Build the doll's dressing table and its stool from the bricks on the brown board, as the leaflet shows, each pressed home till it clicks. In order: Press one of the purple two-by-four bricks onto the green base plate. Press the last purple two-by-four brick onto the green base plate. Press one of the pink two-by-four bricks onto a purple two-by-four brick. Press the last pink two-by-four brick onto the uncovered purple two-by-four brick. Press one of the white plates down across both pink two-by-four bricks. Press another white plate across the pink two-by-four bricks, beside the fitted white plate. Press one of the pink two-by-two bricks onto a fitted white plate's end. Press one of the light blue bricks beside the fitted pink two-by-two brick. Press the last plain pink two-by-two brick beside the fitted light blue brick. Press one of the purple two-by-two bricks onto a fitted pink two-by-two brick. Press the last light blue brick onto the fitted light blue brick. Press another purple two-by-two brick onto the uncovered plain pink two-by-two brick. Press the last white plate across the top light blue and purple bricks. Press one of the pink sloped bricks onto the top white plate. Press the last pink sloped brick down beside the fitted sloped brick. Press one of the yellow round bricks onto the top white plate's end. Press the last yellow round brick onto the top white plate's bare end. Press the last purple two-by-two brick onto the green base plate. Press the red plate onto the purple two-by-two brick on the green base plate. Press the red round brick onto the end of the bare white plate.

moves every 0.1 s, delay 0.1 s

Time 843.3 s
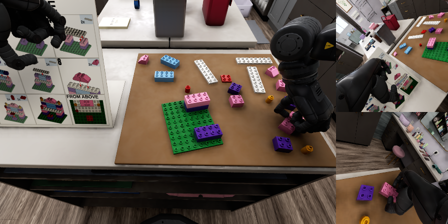C553 R583596314499600500566500425018t516524606i517571608m506543574r491540566l478539560e613524279 L449546315500600501464500407021t516478607i517428608m507456574r490459566l479461559e376533264 E502542

Ri501495500
Rt500500499i500498499
Rt500504498i501494497m500500498r500500498l501501498
Rt500509497i501491496m500500497r500500497
Rt501511497i502490496m500500497l501500497
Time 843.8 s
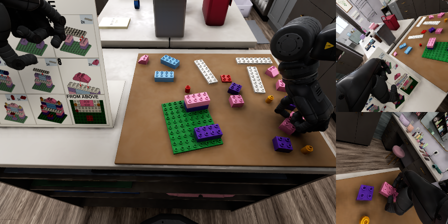C553 R583596314499600500566500425015t517525606i517567608m506543573r491540566l479539559e613524279 L449546315500600501464500407021t516478607i517428608m507456574r490459566l479461559e376533264 E502542

Rt501512496i502489495m500500497r499500497l500500497
Ri502488495m500500497r499500497
Rm500500497l500500498
Rm500500497r500500497l501501498
R500498499
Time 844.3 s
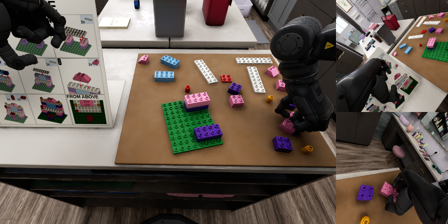C553 R583596314499600500566500425015t517525607i518567608m506543568r490540561l479540555e613524279 L449546315500600501464500407021t516478607i517428608m507456574r490459566l479461559e376533264 E502542

R499490499500501500500m500500497r500501497l500501498
R494481498500502500500
R478475496500506500500m500501497r500501498l500500498
R461476494500510500500
R448483492500513500500
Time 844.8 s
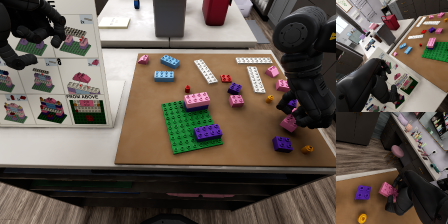C553 R580590314499600500563501423015t517525607i517567608m506544564r490541558l478541552e612522279 L449546315500600501464500407021t516478607i517428608m507456574r490459566l479461559e376533264 E502542

R443490492500514500500m500501499r500501499l500501499e469487519
R441495491500515501500e467489519
R441496491500515501500e466490518
R441497490500516501500e466494518
R442497491500515501500e466494516
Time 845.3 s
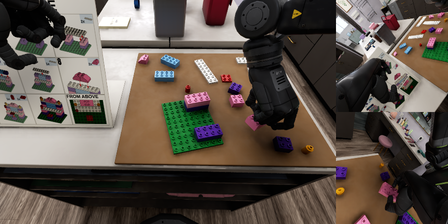C553 R554585310500600500544500410016t517525607i517567608m506545563r490542556l478542551e598516287 L449545315500600500464500407021t516478607i517428608m507456574r490459566l479461559e376533264 E502542

R443498491501515501500
R449500492501513501500
R461503494500510501500
R475506496500507501500
R488505497
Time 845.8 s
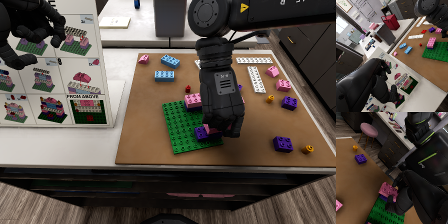C553 R529585306500600501523501403016t517525607i517567608m506545563r490542556l478542551e583514293 L449546315500600501464500407021t516478607i517428608m507456574r490459566l479461559e376533264 E502542

hold
hold
hold
hold
hold
R502499500
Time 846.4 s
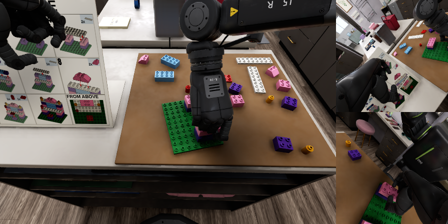C553 R526586306499600501520501402016t517525607i517567608m506545563r490542556l478542551e581515294 L449546315500600501464501407021t516478607i517428608m507456574r490459566l479461559e376533264 E502542

hold
hold
hold
R501502498501500499500
R501504498502501498500
R501506498
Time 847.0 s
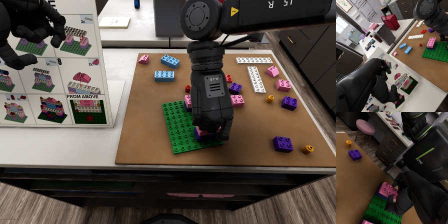C553 R526587306500600501520501402016t517525607i517567608m506545563r490542556l478542551e581515294 L449546315500600501464500407021t516478607i517428608m507456574r490459566l479461559e376533264 E502542

R501505499501500499500t501515493i502487494r500501500
R501506499t502522489i504480490m500500501
R501507499t503525487i505477487
R501509499
R502512499
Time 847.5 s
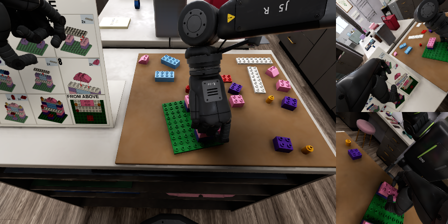C553 R526589306501600503520503402015t518526606i521567608m506545563r490543556l478542551e580515295 L449546315500600501464501407021t516478607i517428608m507456574r490459566l479461559e376533264 E502542

R501514499m500500499
R501514498
R501514498
hold
hold
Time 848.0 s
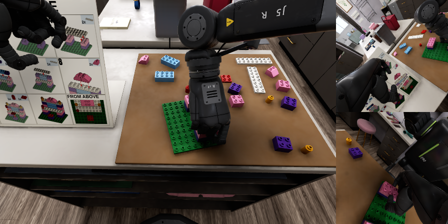C553 R526591306501600504520503402016t517526605i517568607m506545563r490543556l478542551e580516296 L449546315500600501464501407021t516478607i517428608m507456574r490459566l479461559e376533265 E502542

hold
hold
R501505499t501513496i502486495
R501501499t500501500i500499500
Rt500499500i500501500
R501500499t500498500i500502500
